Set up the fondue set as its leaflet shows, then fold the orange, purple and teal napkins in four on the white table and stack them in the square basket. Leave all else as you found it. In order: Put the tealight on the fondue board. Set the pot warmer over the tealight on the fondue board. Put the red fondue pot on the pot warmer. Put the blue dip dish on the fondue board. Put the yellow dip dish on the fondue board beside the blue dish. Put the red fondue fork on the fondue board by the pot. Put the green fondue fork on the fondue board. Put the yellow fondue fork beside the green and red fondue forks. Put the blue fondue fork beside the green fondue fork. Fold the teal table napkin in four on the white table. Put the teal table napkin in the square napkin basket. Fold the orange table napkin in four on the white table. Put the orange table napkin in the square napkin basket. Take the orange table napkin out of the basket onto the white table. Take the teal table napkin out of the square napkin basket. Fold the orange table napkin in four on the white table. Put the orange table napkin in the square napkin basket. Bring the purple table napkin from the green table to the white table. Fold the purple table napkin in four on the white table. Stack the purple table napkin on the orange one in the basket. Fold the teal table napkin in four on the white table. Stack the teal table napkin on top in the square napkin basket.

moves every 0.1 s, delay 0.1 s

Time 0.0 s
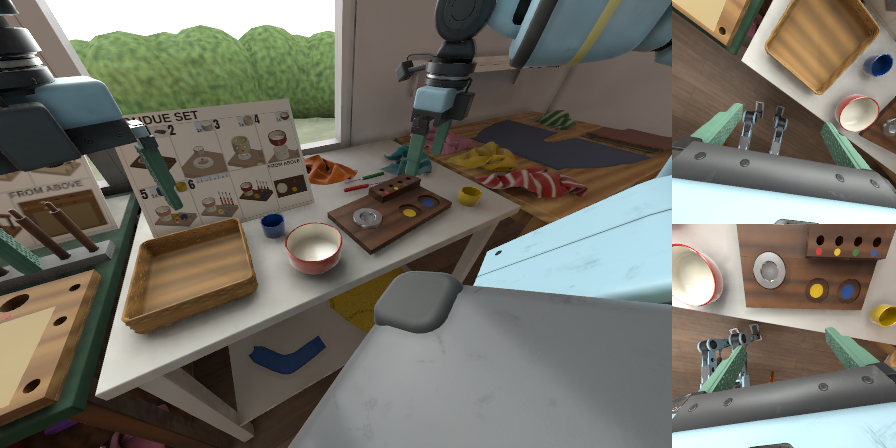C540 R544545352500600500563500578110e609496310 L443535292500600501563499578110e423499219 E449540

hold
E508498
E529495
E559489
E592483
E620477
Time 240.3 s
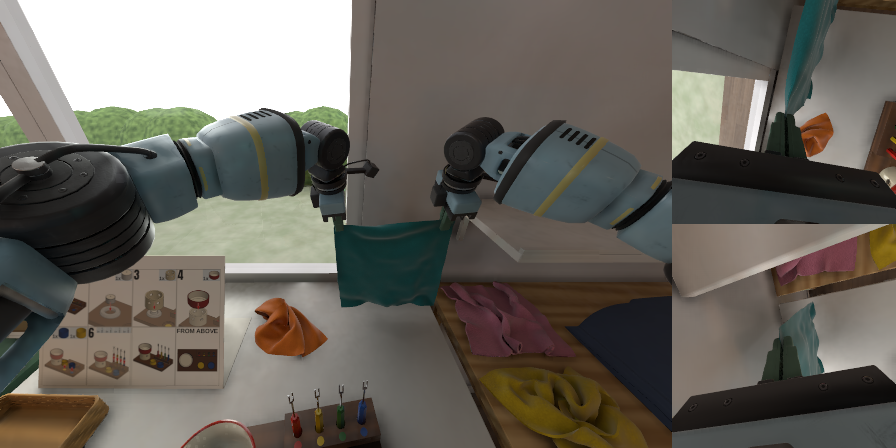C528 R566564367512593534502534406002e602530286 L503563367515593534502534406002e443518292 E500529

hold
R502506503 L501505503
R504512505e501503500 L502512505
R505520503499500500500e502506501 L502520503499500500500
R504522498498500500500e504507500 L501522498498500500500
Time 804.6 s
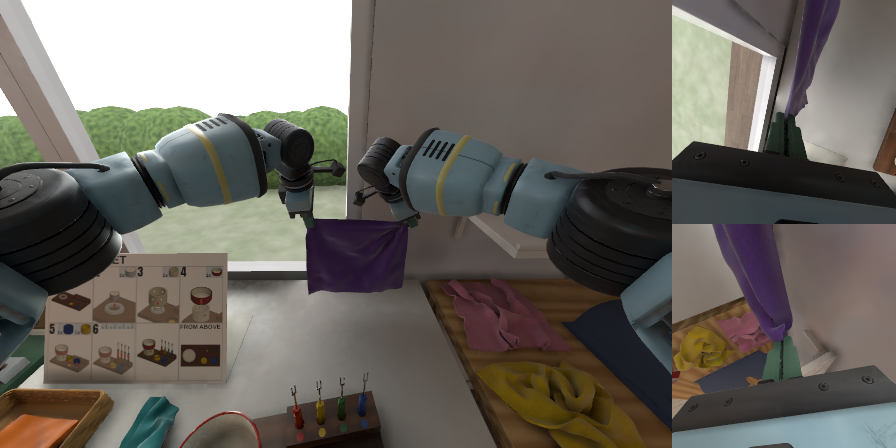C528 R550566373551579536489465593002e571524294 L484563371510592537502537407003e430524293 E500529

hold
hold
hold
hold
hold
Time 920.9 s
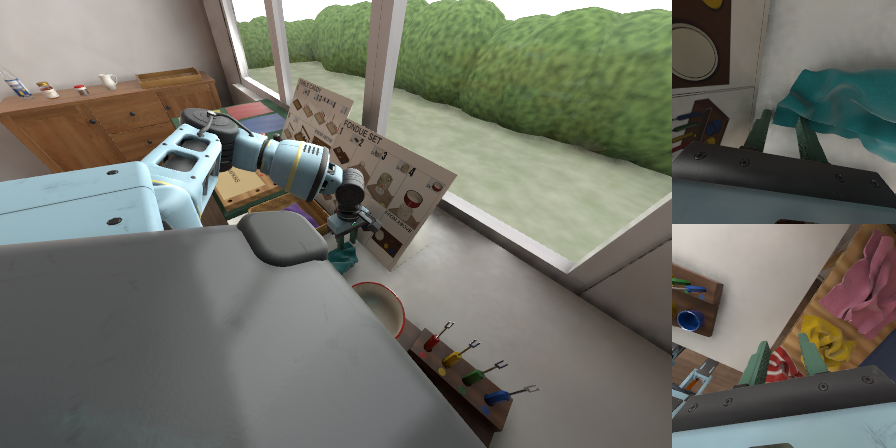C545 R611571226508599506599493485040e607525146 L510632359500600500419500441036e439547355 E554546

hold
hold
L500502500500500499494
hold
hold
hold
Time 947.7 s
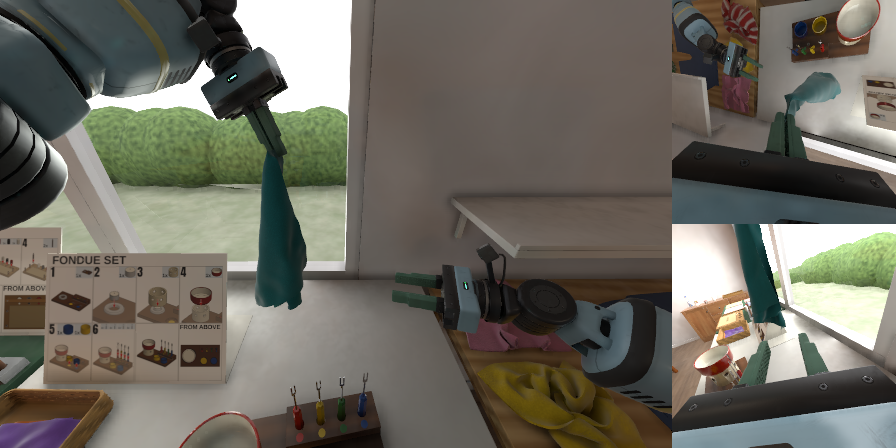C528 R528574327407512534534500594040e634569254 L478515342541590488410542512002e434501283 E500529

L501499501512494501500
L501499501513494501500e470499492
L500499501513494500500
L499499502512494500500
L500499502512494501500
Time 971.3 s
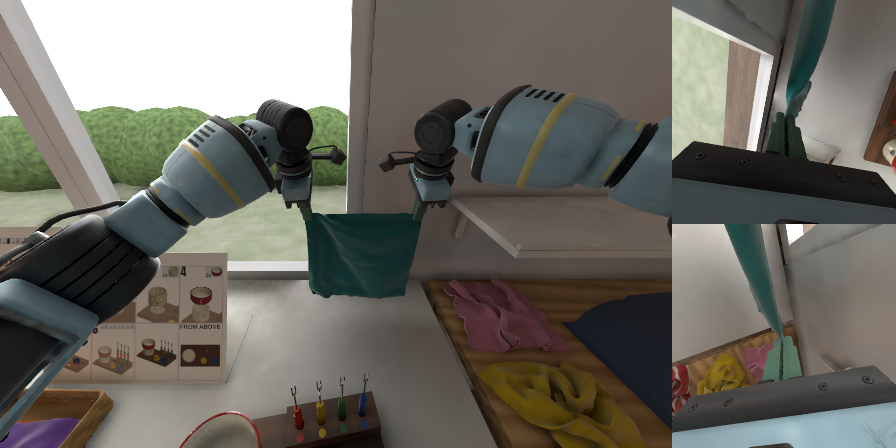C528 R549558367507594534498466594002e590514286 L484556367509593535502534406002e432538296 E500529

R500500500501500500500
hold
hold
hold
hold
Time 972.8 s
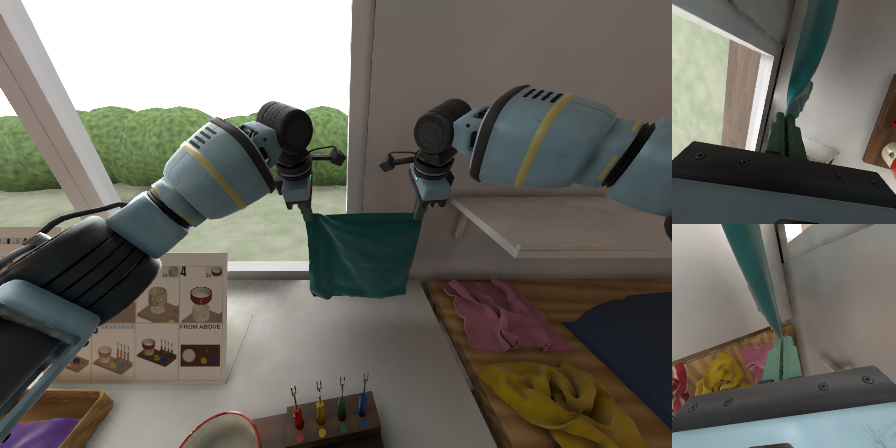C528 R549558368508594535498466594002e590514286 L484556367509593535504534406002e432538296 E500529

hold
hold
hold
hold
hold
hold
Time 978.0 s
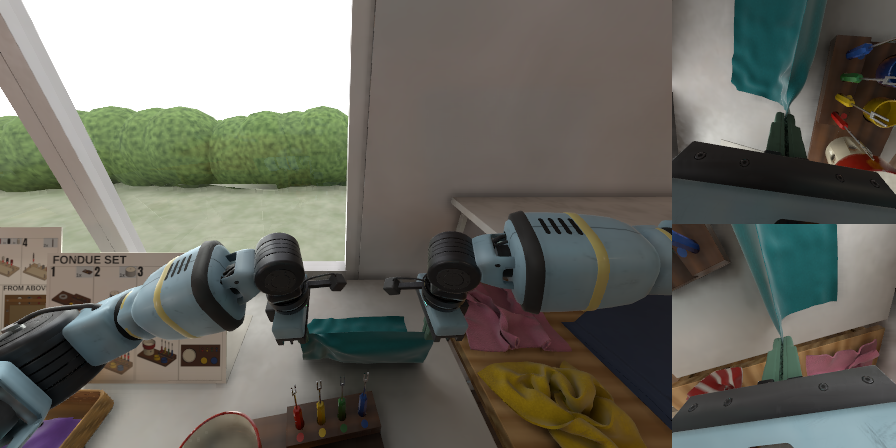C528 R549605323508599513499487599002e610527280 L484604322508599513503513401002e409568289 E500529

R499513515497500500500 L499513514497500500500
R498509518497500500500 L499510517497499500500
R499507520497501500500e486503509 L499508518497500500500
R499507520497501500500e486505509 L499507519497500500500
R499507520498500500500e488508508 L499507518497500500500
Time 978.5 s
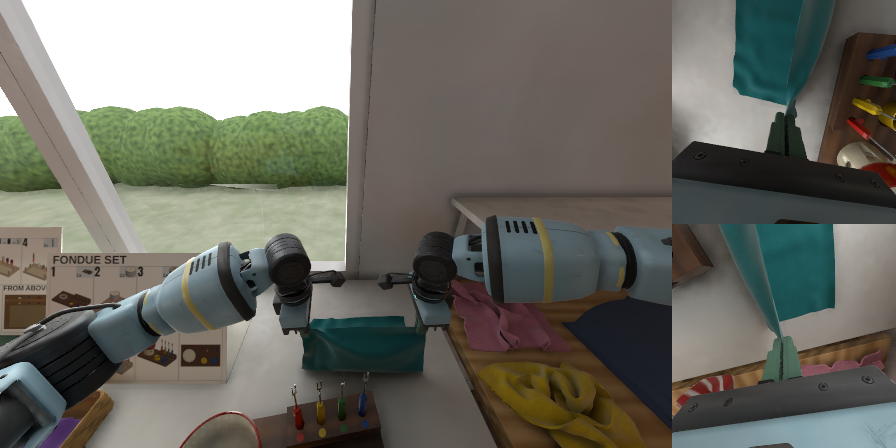C528 R548612332507599507500493600002e605532285 L484610331508599507502507400002e413570290 E500529

R499510519497500500500e486510509 L499510518497500500500
R499510519497500500500 L500510517498500500500
R499512517497500500500 L499512516498500500500
R499512517498500500500 L499513516497500500500
R499513516498500500500 L499513516497500500500
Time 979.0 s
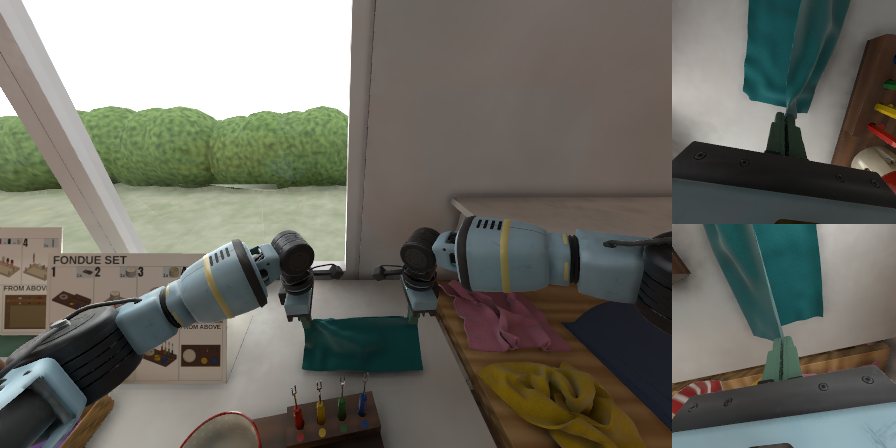C528 R548618342507600501500499600002e597538290 L483616340508600502502501400002e418570291 E500529

R499514517498500500500 L499514515498500500500
R499514516497500500500 L499515514498500500500
R499514515497500500500 L499514514498500500500
R499515515498500500500 L499514515498500500500
R500515515498500500500 L499515515498500500500
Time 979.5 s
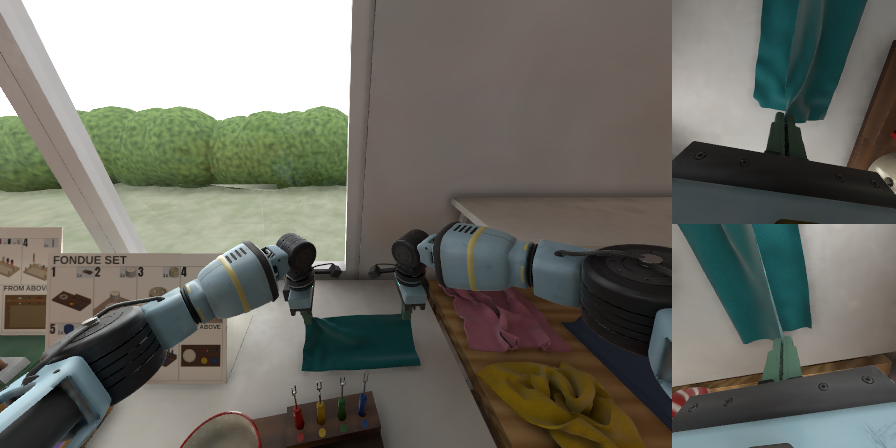C528 R547625351507600496500504600002e589545293 L482624348508600497502496400002e426571293 E500529

R499516515498500500500 L500516513498500500500
R499517514498500500500 L500517512498500500500
R499518511 L499518510498500500500
R500518508499500500500 L499518508
R500515505 L500515505
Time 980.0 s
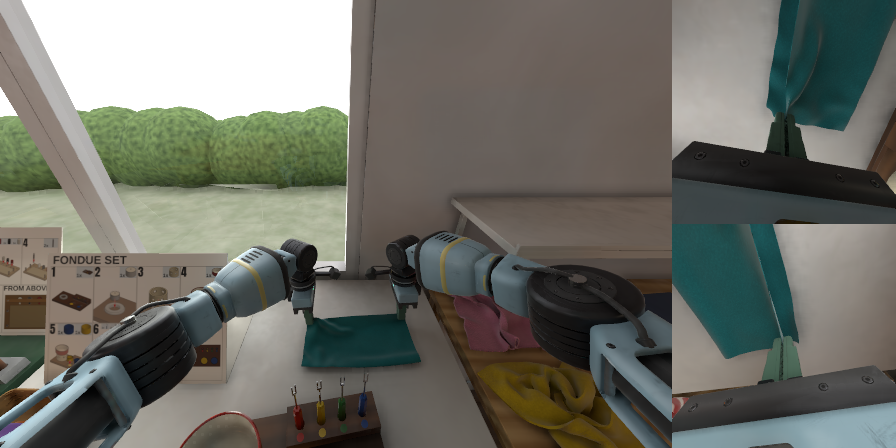C528 R547634357507599492500508600002e577555296 L482633355508599492502492400002e436572293 E500529

R500510502 L501510502
R500505501 L500505501
hold
hold
hold
hold
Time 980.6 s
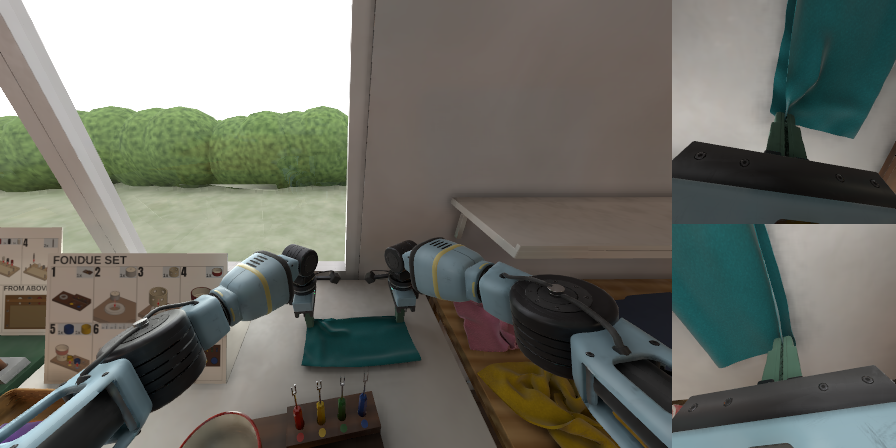C528 R547638358507599492500508600002e573559296 L482637356508599493502492400002e440573293 E500529

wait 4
R500500501500500500511 L500499501499500500511
R500498502500500500527 L500498502500500500527
R500494503501500500500 L501495505501500500500
R500489504502500500513 L500491507502500500513
R500486503503500500500e508486501 L500487505503500500500
R500485501503500500503e510484501 L500486502503500501500
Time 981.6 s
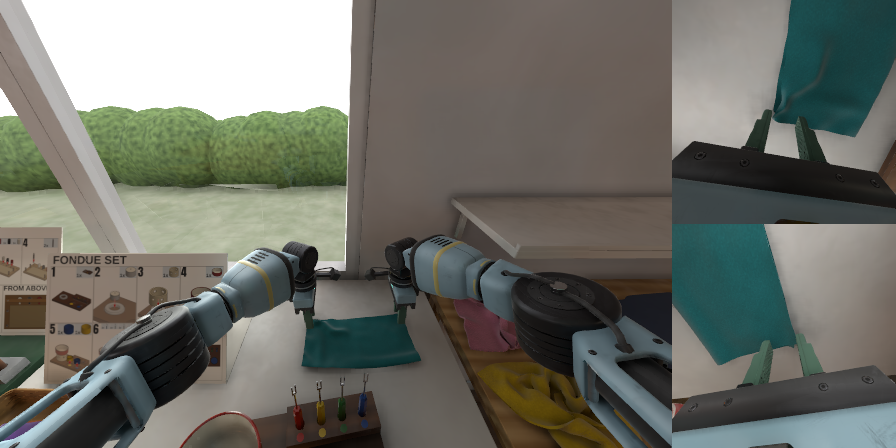C528 R547636360507600494500506600034e573558296 L482635358508599494502493400034e442571293 E500529

R501484500503501500500 L499486500503500501500
R500484498503501501500 L500485500503500501503
R500485497502503501500 L499486499503500501500
R500484496502504501500 L499485497503500501500e486494501
R500485496502505501500 L497486496502500501500e486493501
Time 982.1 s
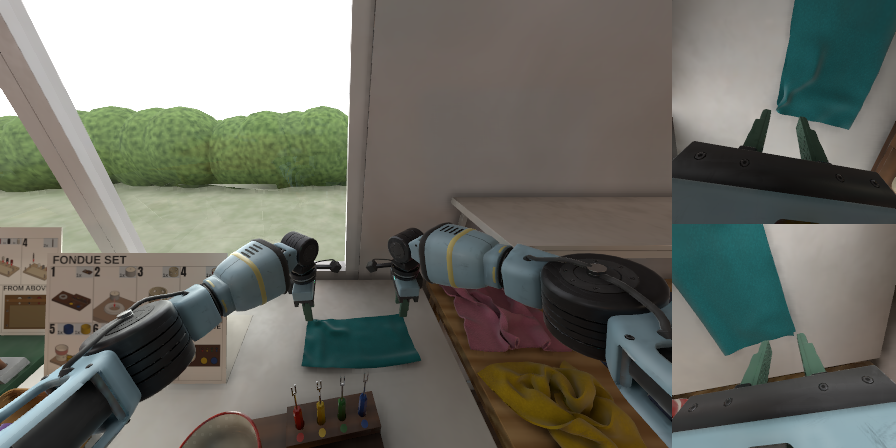C528 R547627359506600499502501600037e580550295 L482627358507600500502499400037e436569294 E500529

R500485496502505501500 L497486495502500501500
R500489496502504501500 L498490496
R500493497501502501500 L499493497501500500500
R500497499 L499497498
hold
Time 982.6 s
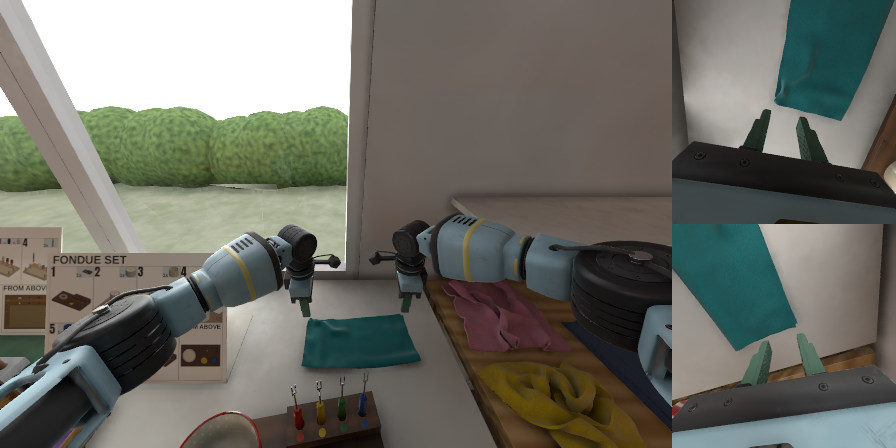C528 R547621357504600502509497600037e586545294 L481620356505600503502503400037e429567294 E500529

hold
hold
R500499498500505501503 L498496497500498500500
R500498496500510501504 L495491493500496501503
R499496494501514501500 L492486489501495501500
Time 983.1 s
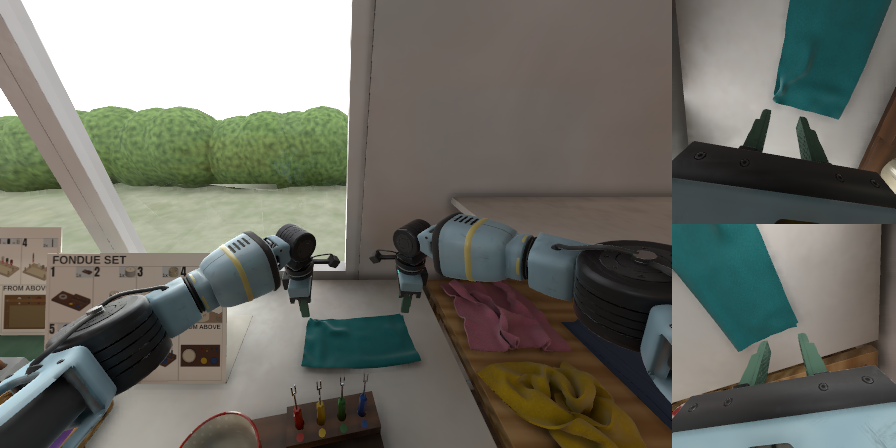C528 R547620357504600502514498599041e586544294 L480619354505600503504503400037e428567294 E500529

R499496493501516501500e506492498 L490483486501494501503
R499496493500517501500e504491498 L488482485501494501500
R499497493500518502504 L488482485500494501500
R500498494500518502500 L487482485500493501500
R500499494500518502500 L487481485500493501503
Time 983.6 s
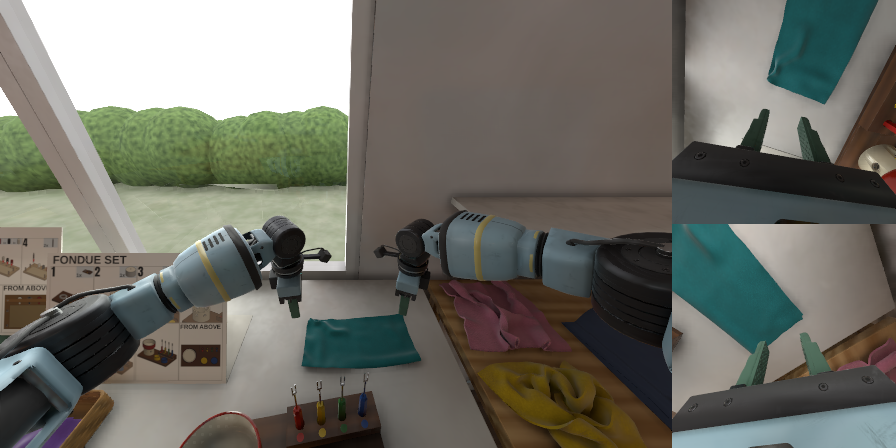C528 R546618353502600502544498590045e590541293 L474610347503600506515505401041e418565292 E500529

R499500494500518501500 L486480485501493500500
R498501494500518501503 L485479485501493500500
R499502494500518501500 L483479485501493501500
R500502495500518501500 L482478485500493501500e480489494
R500502495500518501500e501496499 L482477484500493500500e477481493
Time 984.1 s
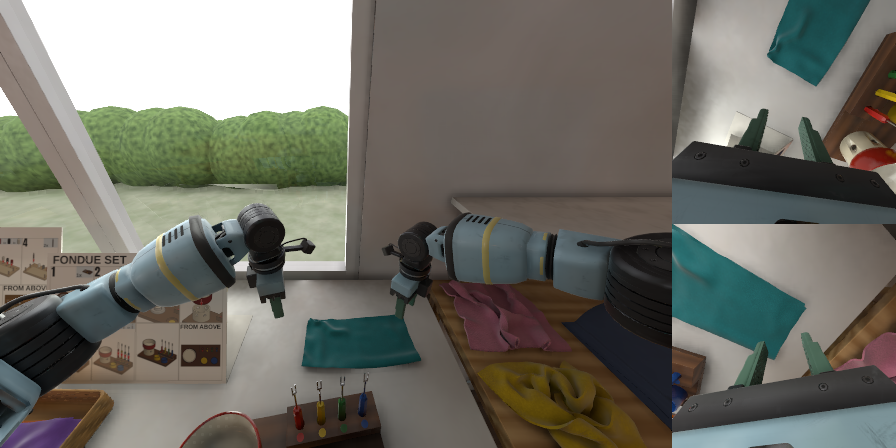C528 R546618350500600502571499570048e592540292 L466599339501600508528508404044e407563290 E500529

R499502495500517501504 L481478484501492500504e477480492
R498503495500517501500 L480479485501492500500e478482491
R499505495499517501500 L480482485500493501500e479482490
R500504496499518501500 L480483485500493500500e480483489
R500506496499518501500 L479485485500493500500e479488487
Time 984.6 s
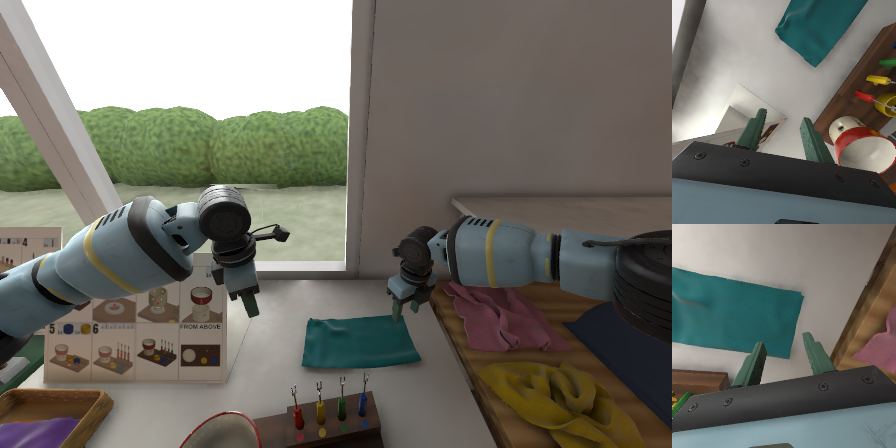C528 R545620348499600501590500543052e593539291 L456587330499599510541509409048e395553285 E500529

R499509495499518500500 L478487485500493500500e478486485
R499510496500518500503 L478487485500493499500e479485484
R500511496500517501500 L477489485499494499500e479490483
R500513496499517501500 L477491485499494500500
R500511498499514501500 L482493488500495500500
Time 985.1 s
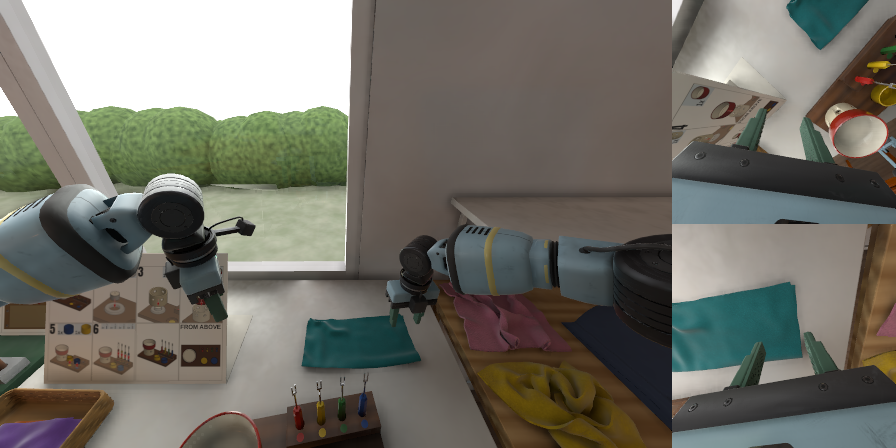C528 R545625345498600500599502511055e594540291 L444581322499600510552509415048e383546277 E500529

R500506499500508500500 L489495493500497500500
R500504499500504500500 L494498497
hold
L500500500
hold
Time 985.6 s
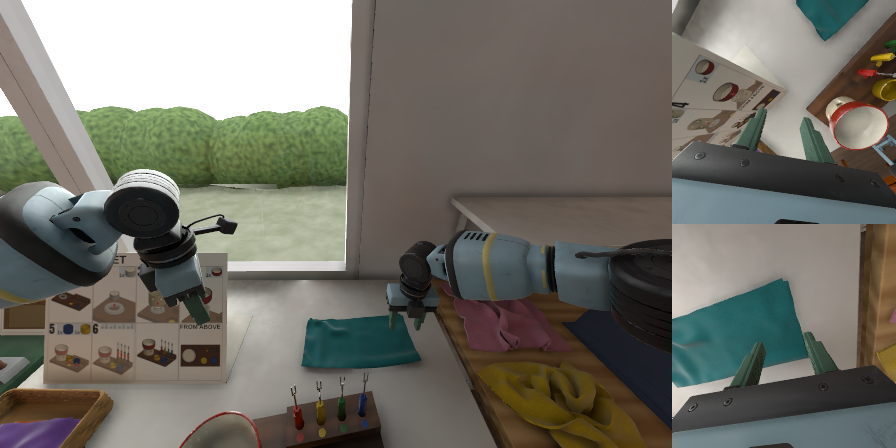C528 R545628344498600500600502499055e594542291 L439579319499600510555509417048e379545272 E500529

hold
R500504501
R501508502
R501512502
R500514502
R500516502
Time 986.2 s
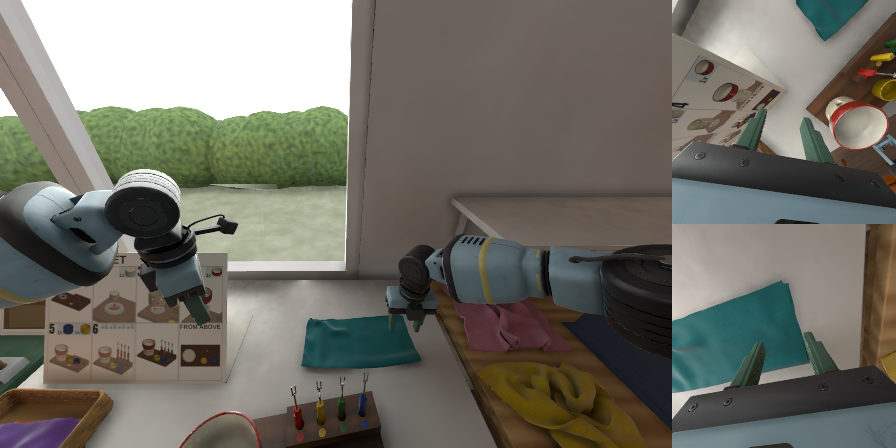C528 R545632345498600500600502499055e593544292 L440579319499600510555509417048e379545272 E500529

R500516502
R500516501
R500515501e494506502
R500512500
R500508500
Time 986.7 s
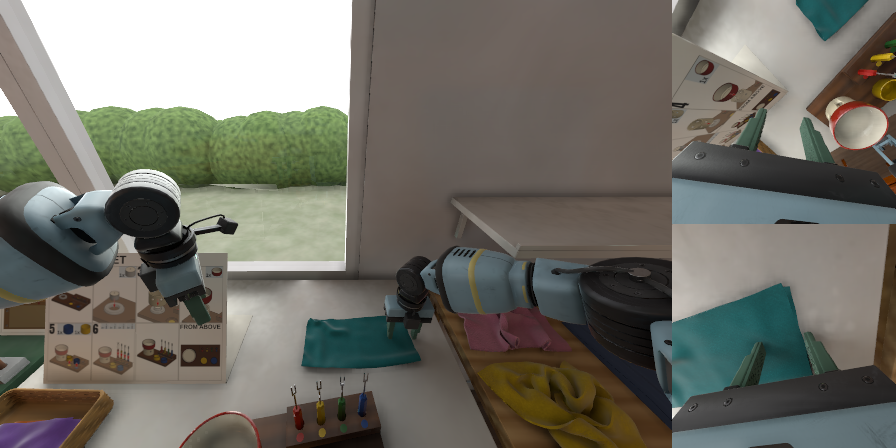C528 R545640346498600500600502499055e591550293 L440579319499600510555509417048e379545272 E500529

hold
R500504499500500500497
R500504500500500500509
hold
R500504499
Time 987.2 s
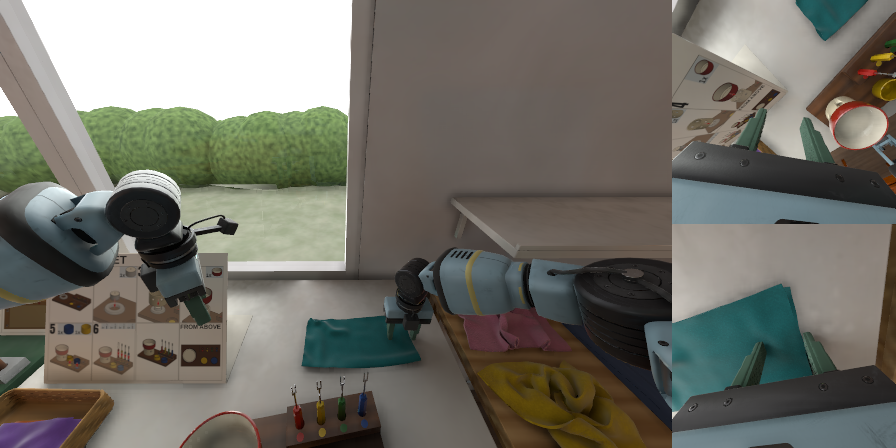C528 R545641346499600500600501499054e590550293 L440579319499600510555509417048e379545273 E500529

hold
hold
R500504499500500501495
hold
hold
hold
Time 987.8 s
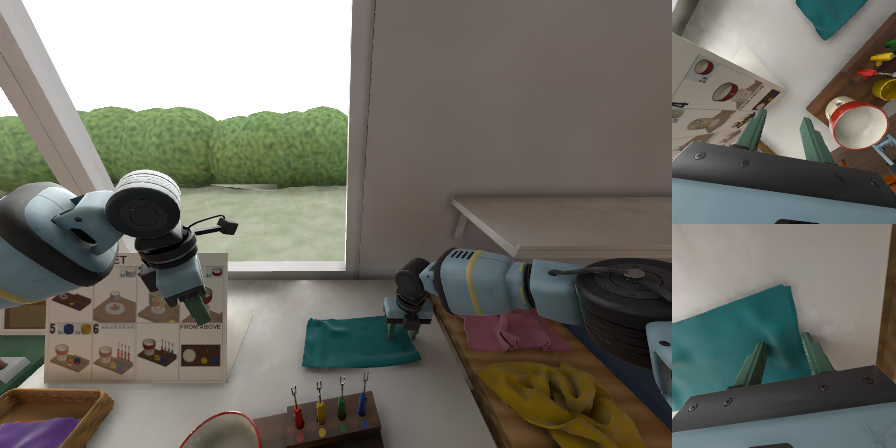C528 R545641346498600500600502499049e590550293 L440579319499600510555509417048e379545273 E500529

R500504499499500500495
hold
R500504499500500501500
hold
R500504500500500501494
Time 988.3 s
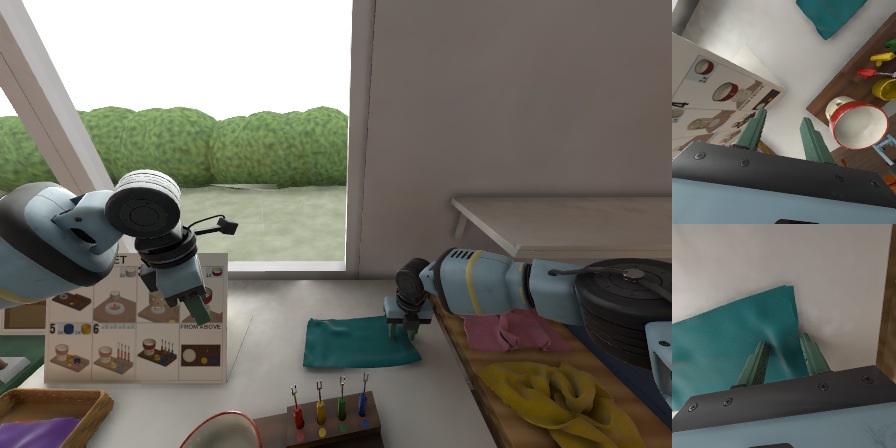C528 R545641346498600500600502499044e590550293 L440579319499600510555509417048e379545273 E500529

hold
R500504499
hold
R500504499500500500495
hold
hold
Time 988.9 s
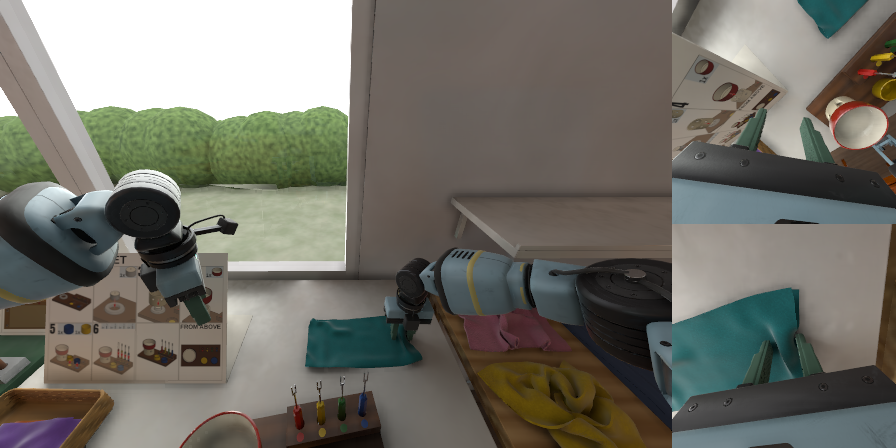C528 R545641346498600500600502499034e590550293 L440579319499600510555509417048e379545273 E500529

hold
R500504499499500501495
hold
R500504500500500500500
hold
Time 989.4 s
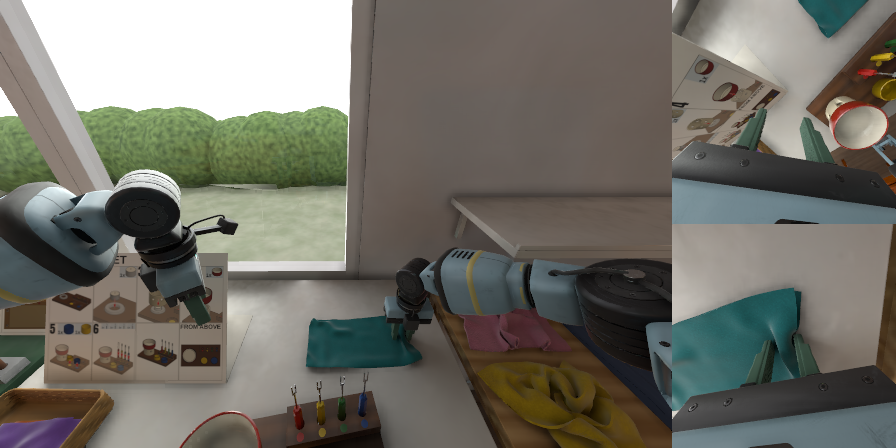C528 R545641346498600500600502499029e590550293 L440579319499600510555509417048e379545273 E500529

R500504499500499500495
hold
hold
hold
R500504499500500500495
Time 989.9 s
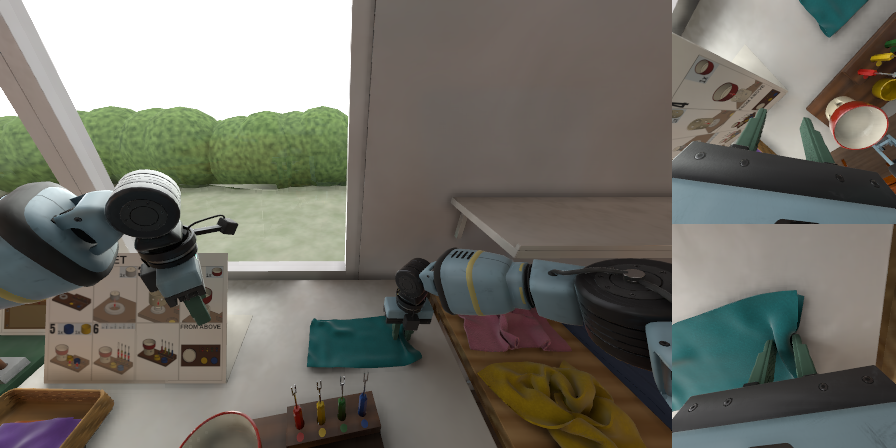C528 R545641346498600500600502500024e590550293 L440579319499600510555509417048e379545273 E500529

hold
hold
hold
R501504499499500500494
hold
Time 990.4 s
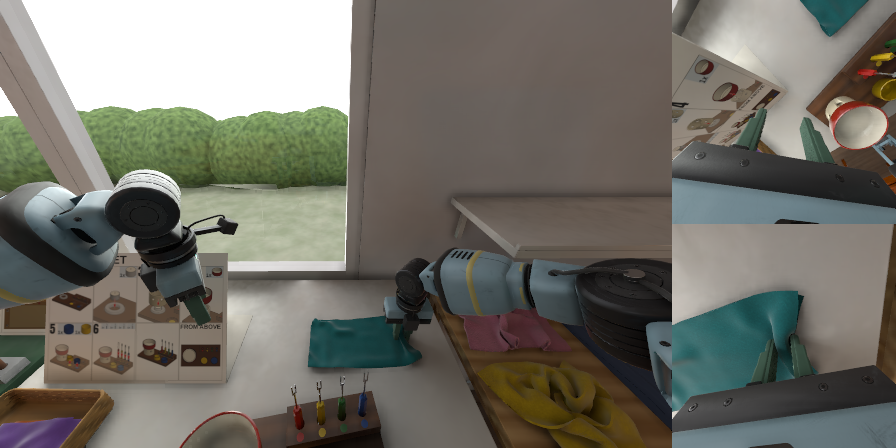C528 R545641346498600500600502500015e590550293 L440579319499600510555509417048e379545273 E500529

hold
hold
R500504499500500500493
R500504499500500500493
hold
hold
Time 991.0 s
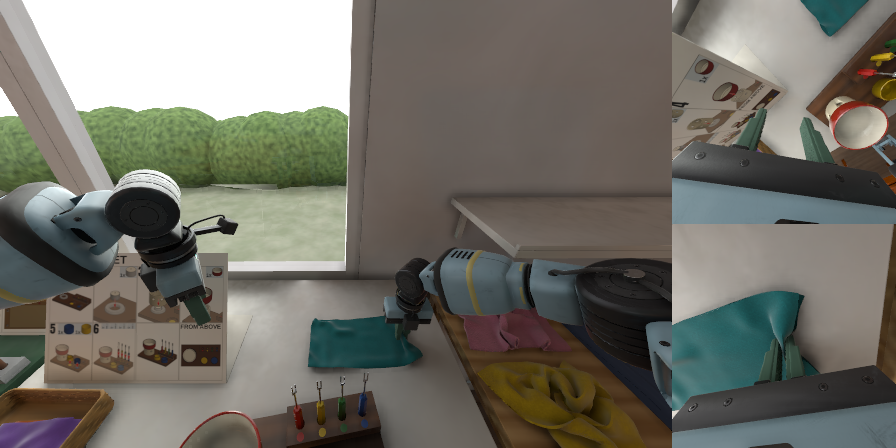C528 R545641346498600500600502500007e590550293 L440579319499600510555509417048e379545273 E500529

hold
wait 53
R501498500
R500492500
R496484500500500500495
R492479499
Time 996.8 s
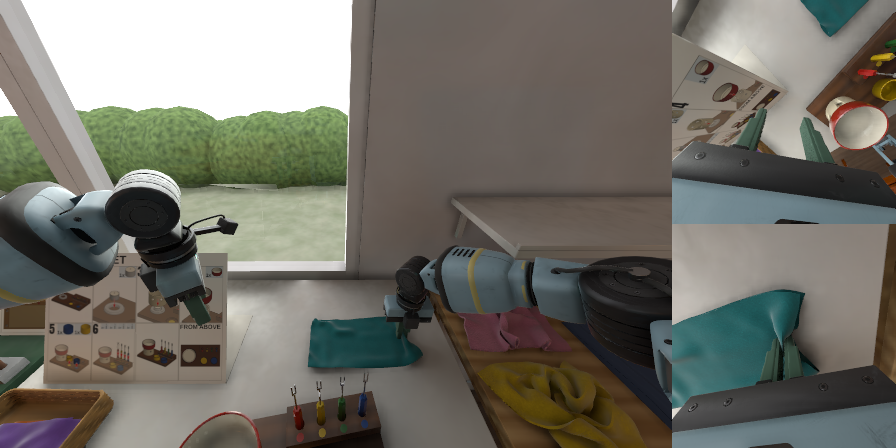C528 R545638346498600500600502500004e590549293 L440579319499600510555509417048e379545272 E500529

R490478499
R488480499
R486481499e493487502
R485481499e492488502
R484483499e491490502
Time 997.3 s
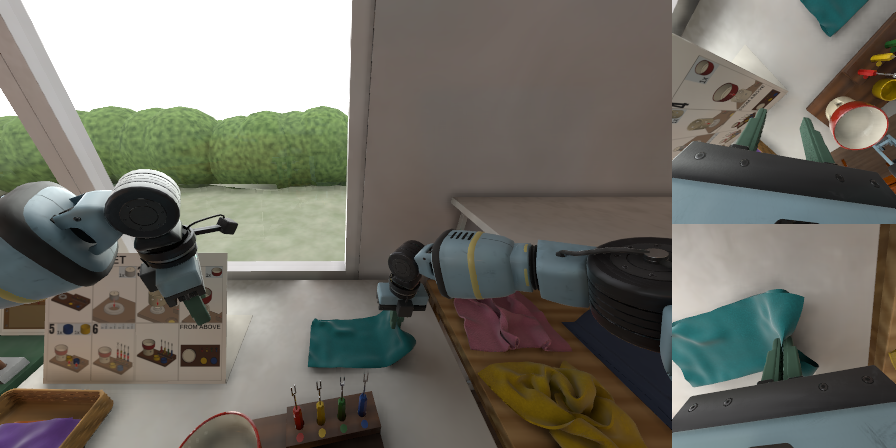C528 R539627345498600500600502500002e589543293 L439579319499600510555509417048e379545272 E500529

R482484499
R481487499
R480486500500500501500
R479490499
R477493499
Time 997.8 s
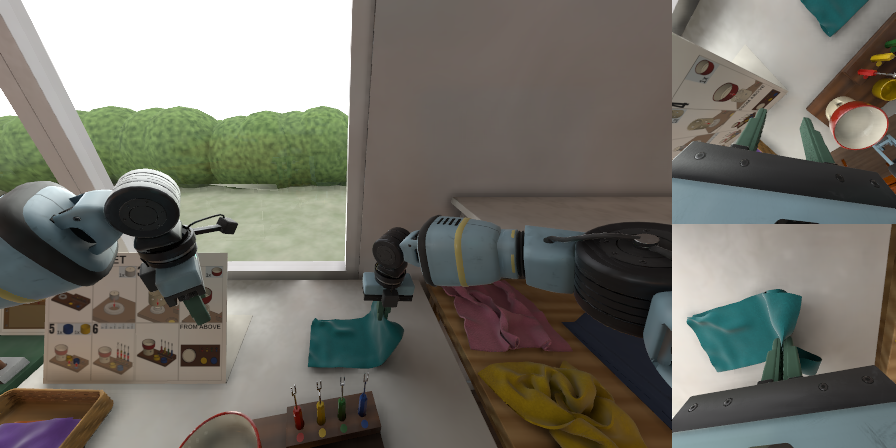C528 R529619345498600500600502500002e584539294 L440579319499600510555509417048e379545272 E500529

R476496499500500501500
R476499499e482500503
R477501499500500502500e483501503
R476502500e483503502
R476504500500500502500e483506502
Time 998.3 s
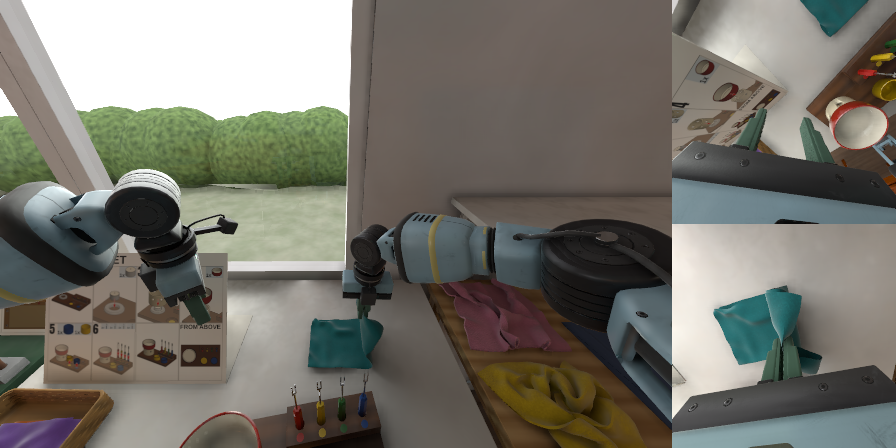C528 R516618345496600500600504500002e575539296 L440579319499600510555509417048e379545272 E500529

R477505500e482506502
R478509500500500502500e482508502
R480513499500500502500
R485511500
R491507500501500501500
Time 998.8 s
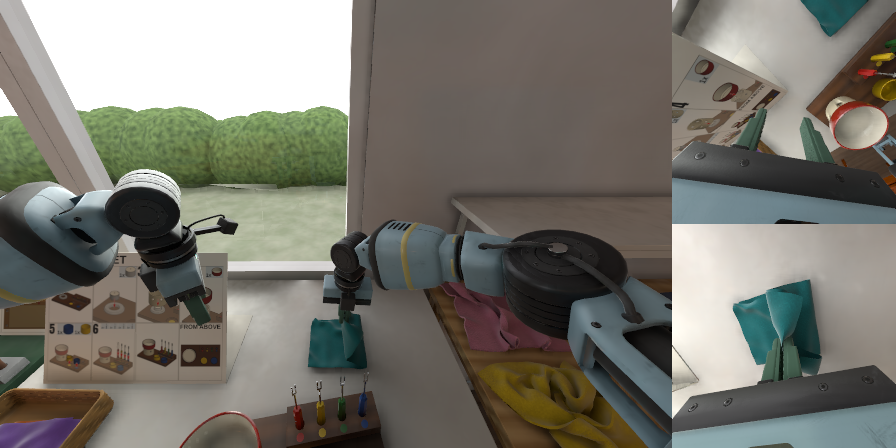C528 R504622344493600500600507499002e565543297 L440579319499600510555509417048e379545272 E500529

R496504500
R499501500
hold
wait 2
R497504500
R494508500
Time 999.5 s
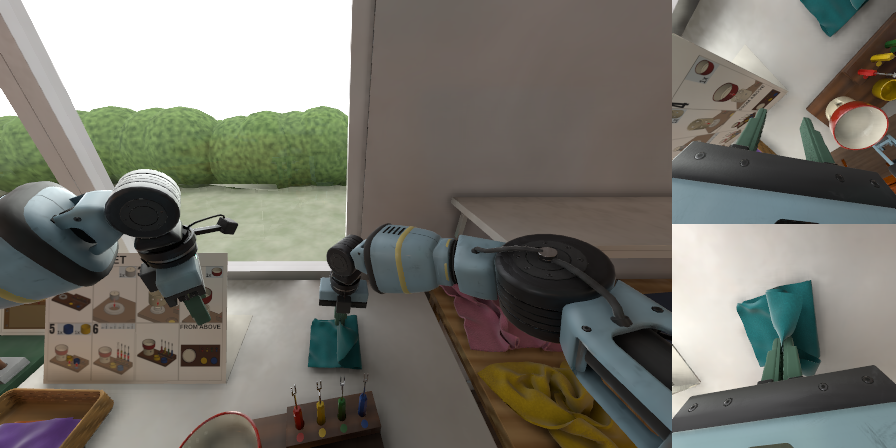C528 R503623344492600500600508500002e563544297 L440579319499600510555509417048e379545272 E500529

R491511499499500501500
R489513499
R488515500500500501500
R488515500
R490515500
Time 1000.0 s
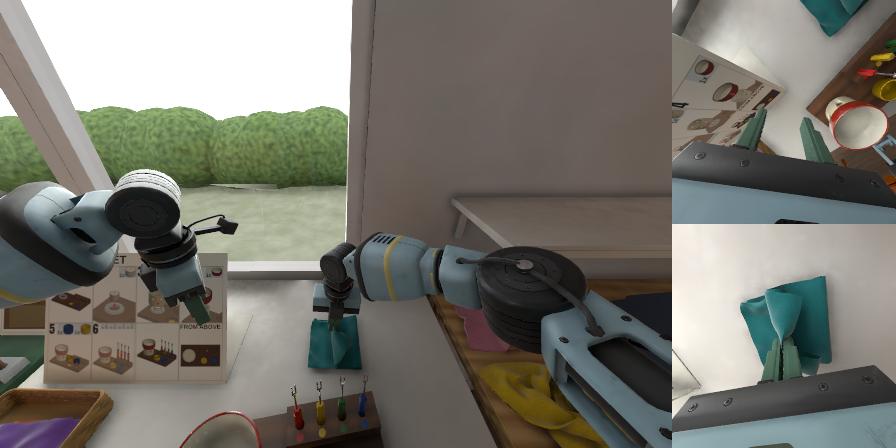C528 R498629344491600499600509499002e558549297 L440579319499600510555509417048e379545272 E500529

R490514500501500501500
R492512500
R496507500
R498504500
hold
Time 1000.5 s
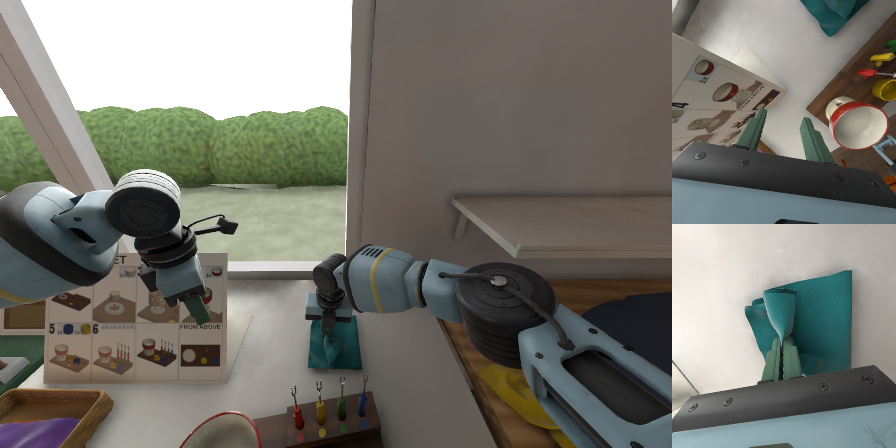C528 R493636344490599500599510500002e554555296 L440579319499600510555509417048e379545272 E500529

hold
hold
R498500500499500500510
R494499500499500500518
R490500500500500500500
R488500500501500500526
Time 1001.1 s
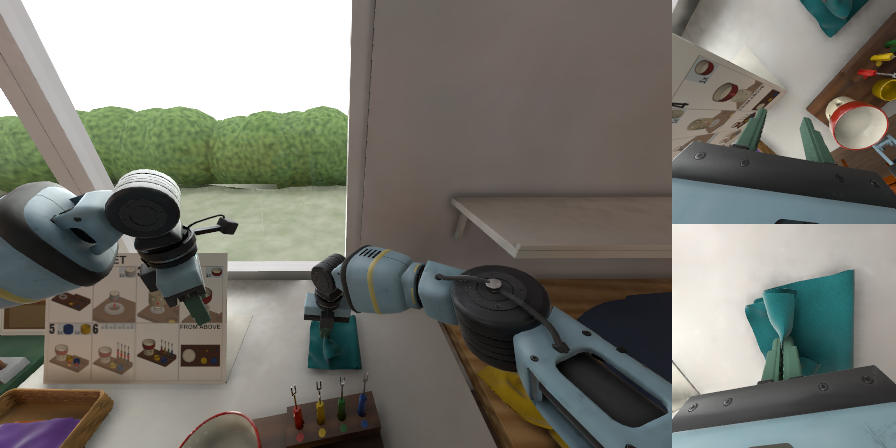C528 R492636344490599499599510499002e552555296 L440579319499600510555509417048e379545272 E500529

R488501499500500501500
R488501500500500502516
R488501500500500502500
R488500500500500503500
R490500500e493499498
